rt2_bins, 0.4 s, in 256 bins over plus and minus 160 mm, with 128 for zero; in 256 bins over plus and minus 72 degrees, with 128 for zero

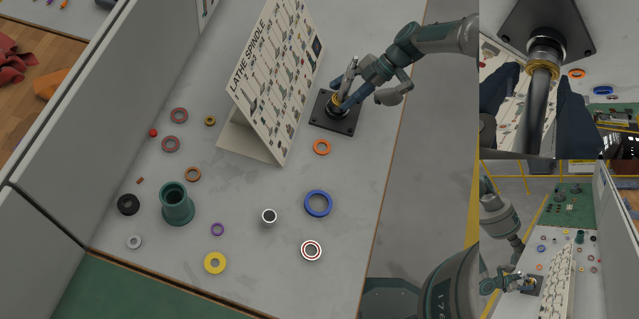R 294 -600 88, 58 30 -75, -36 93 9, 64. Base. Camera 589 121 1116, 1 -46 -89, -100 -2 1

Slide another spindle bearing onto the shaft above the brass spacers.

0 100 119 155 125 130 134 73 128 128 128
